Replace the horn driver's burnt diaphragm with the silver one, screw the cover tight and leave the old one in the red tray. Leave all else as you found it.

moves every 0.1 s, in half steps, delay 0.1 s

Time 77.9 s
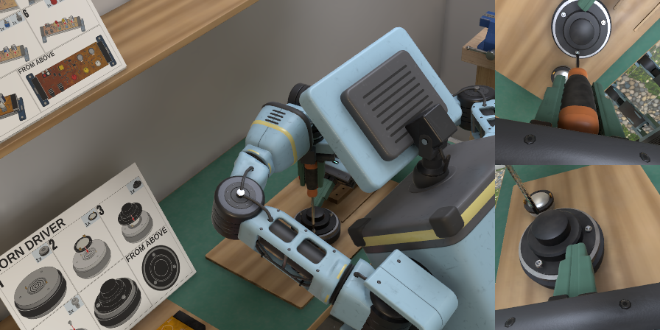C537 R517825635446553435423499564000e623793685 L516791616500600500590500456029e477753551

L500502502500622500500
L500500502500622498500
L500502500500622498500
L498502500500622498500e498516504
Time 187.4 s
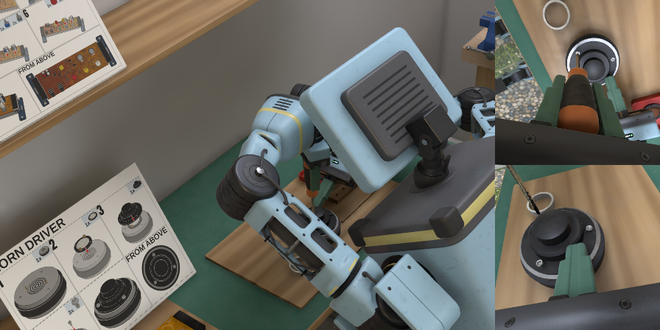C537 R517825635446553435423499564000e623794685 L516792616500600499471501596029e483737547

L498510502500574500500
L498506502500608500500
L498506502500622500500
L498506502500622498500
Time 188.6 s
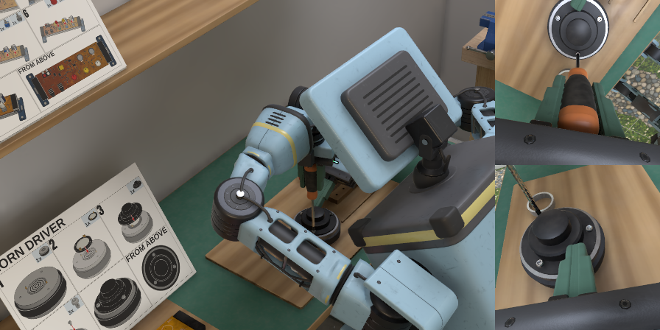C537 R518825635446553435423499564000e623794685 L515793616500600500582501443029e476754551

L498508504500622498500
L498508504500622498500
L500508502500624498500
L500508502502622498500e498520506
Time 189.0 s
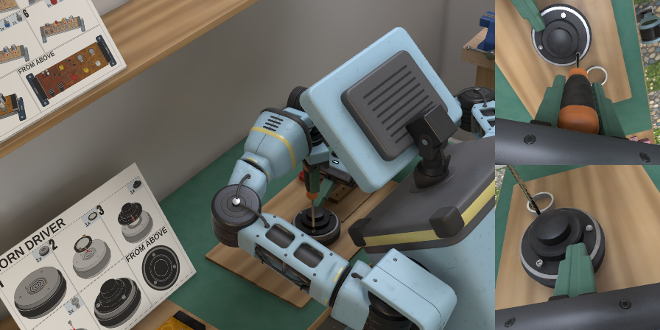C537 R518825635446553435423499564000e623794685 L515793616501600500507500400029e476759553

L500508502502622498500e498518504
L500508502500624498500e498520504
L500508502500624498500
L500508502500622498500
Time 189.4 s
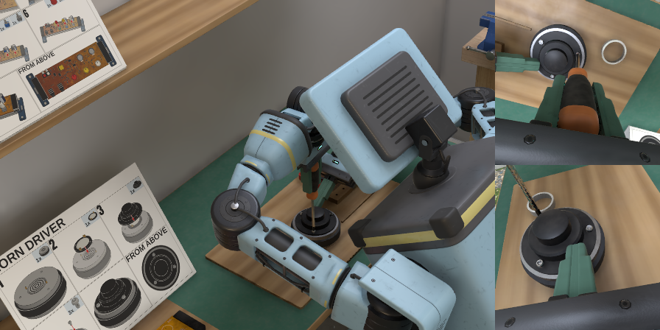C537 R518825635446553435423499564000e623794685 L515793616501600500426500433029e476762554

L500508502500622498500
L500508502500596498500
L498508502500548498500
hold
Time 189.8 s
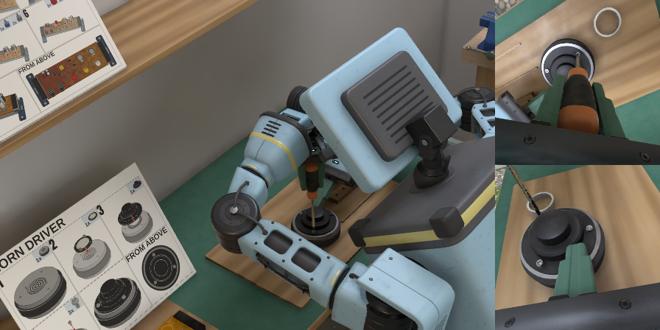C537 R518825635446553435423499564000e623794685 L515793616501600499400501491029e476765555

L500508502500502500500
hold
L500502502
L500492502e500480494
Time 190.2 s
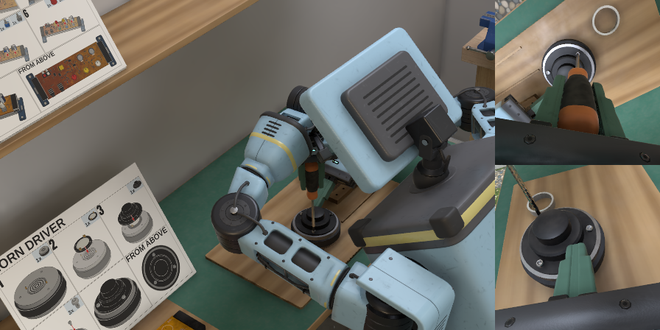C537 R518825635446553435423499564000e623794685 L515793616501600499400501492029e476765555

L500488502500474500500e501474492
L500490500500426500500e501474492
L500498500500392500500
L498500502500380500500
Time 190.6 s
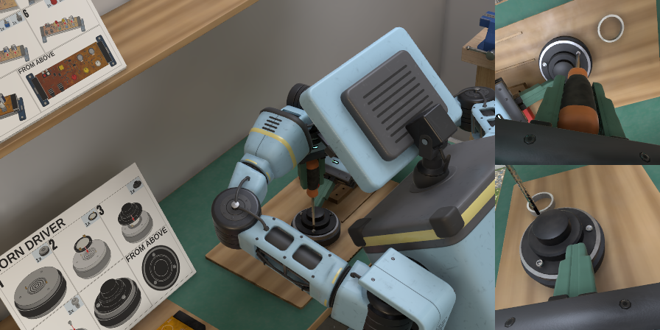C537 R517825635446553435423499564000e623794685 L516791616501600500414501448029e476760554

L498500502500378500500
L498500502500380500500
L500500500500380502500
L500500500500378502500e503474490
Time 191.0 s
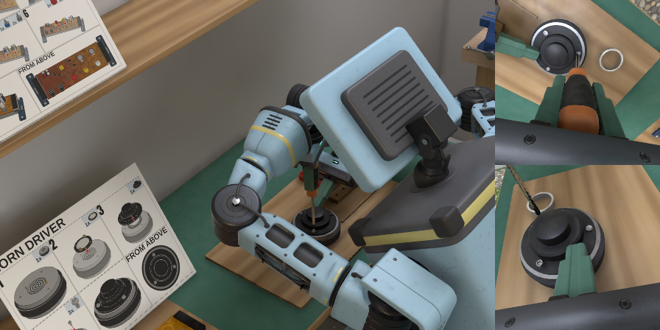C537 R517825635446553435423499564000e623794685 L515791616501600500486500401029e476757552

L500500502500378500500
L498500502500378500500
L498500502500378500500e507472492
L498500500500378502500
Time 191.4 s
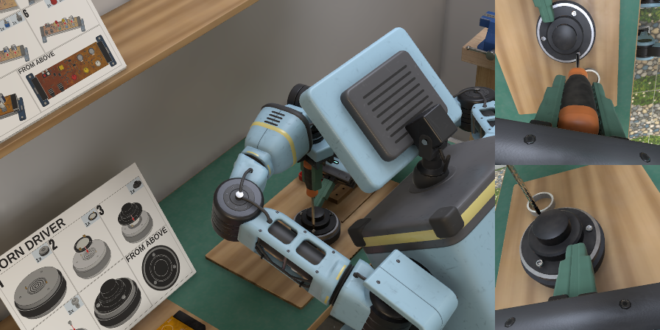C537 R517825635446553435423499564000e623794685 L515791616500600501569500428029e477751550

L498498500500378502500
L500500500500380500500
L500500500500378500500e509470491
L498500500500378502500
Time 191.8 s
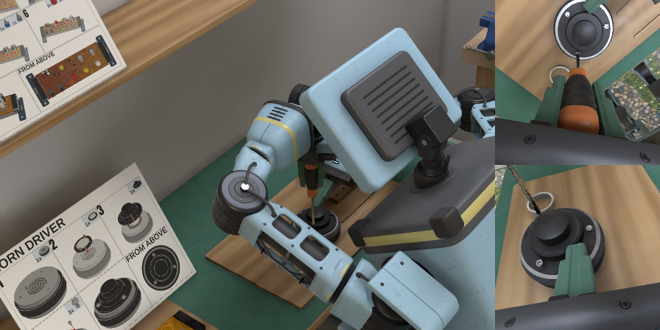C537 R517825635446553435423500564000e623794685 L515791616499600500600501509029e478745548

L500500502500378502500
L500502502500380500500
L500500502500380500500e517466491
L498498500500378502500
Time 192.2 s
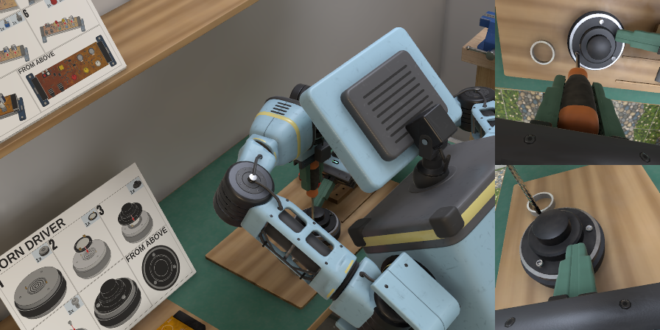C537 R517825635446553435423500564000e623794685 L515791616499600500555501584029e481739547

L498498500500378502500
L500500500500380500500
L500506500500406500500e519472493
L498514502500454500500
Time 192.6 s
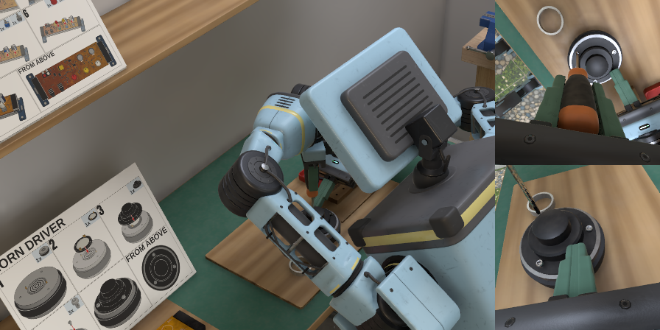C537 R517825635446553435423499564000e623794685 L516792616500600499476501597029e485732545

L498514502500514500500e502498502
L498508500500572500500
L498506500500608500500
L498506502498622498500
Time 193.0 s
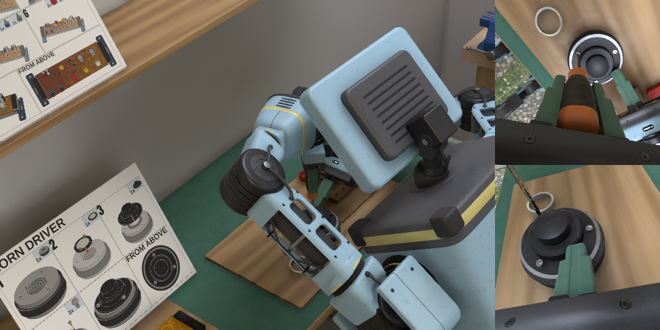C537 R518825635446553435423499564000e623794685 L516793616499600499515501599029e484735546

L498506502498624498500
L498506502500624500500e483532507
L498506500500624498500
L498506502500624498500
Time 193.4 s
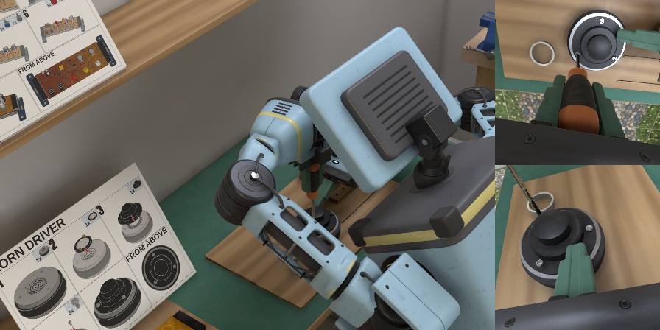C537 R518825635446553435423499564000e623794685 L516793616499600500587501550029e480742548

L498506502500624498500
L498506502500624498500e489528507
L498506502502624498500
L498506502502624498500
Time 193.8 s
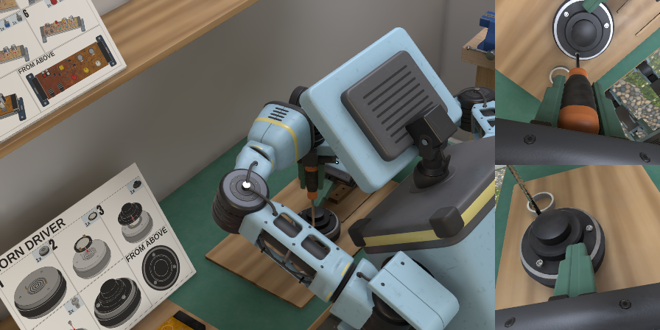C537 R518825635446553435423499564000e623794685 L516793616500600500593500463029e478748549

L498506502502624498500
L500506502500622498500
L500506502500624500500e494526506
L500506502500622498500
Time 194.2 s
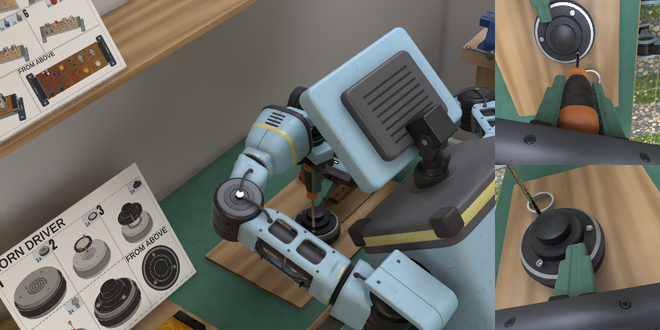C537 R518825635446553435423499564000e623794685 L516793616500600500529500404029e476754551

L498506502500622498500
L498506502500624498500e496524506
L498506502500624498500
L500506502500624498500
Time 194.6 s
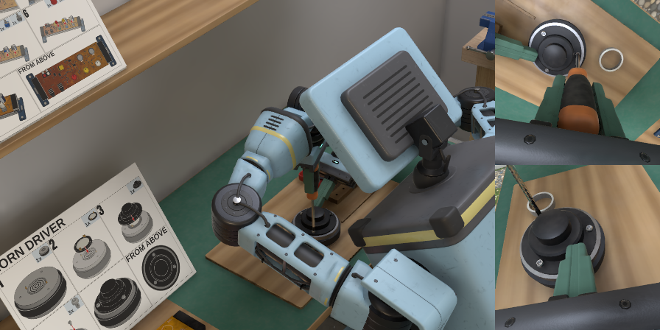C537 R518825635446553435423499564000e623794685 L515793616501600500444500417029e476758552

L500508502500624498500
L498508502500624498500e498518504
L498508502500598498500e498514502
L498506502500550498500
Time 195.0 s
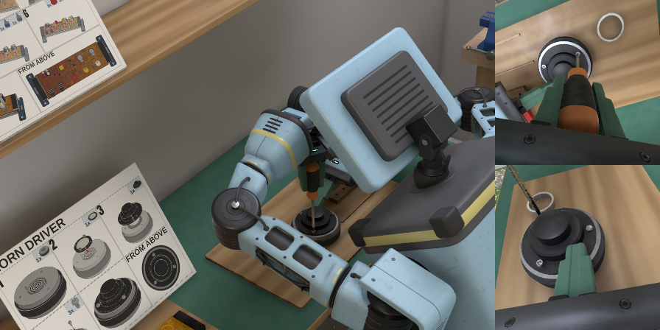C537 R518825635446553435423499564000e623794685 L515793616500600499401500486029e476761554

hold
hold
L500498500
L500490500500492500500e502480496
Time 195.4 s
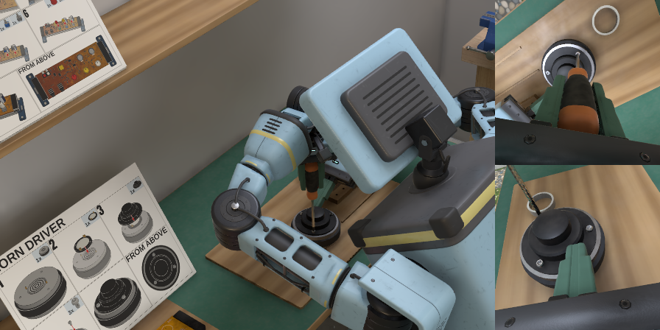C537 R518825635446553435423500564000e623794685 L515793616501600499400501492029e476762554

L500490502500452500500e503472492
L500494502500406500500
L498500500500384500500
L498500502500380502500
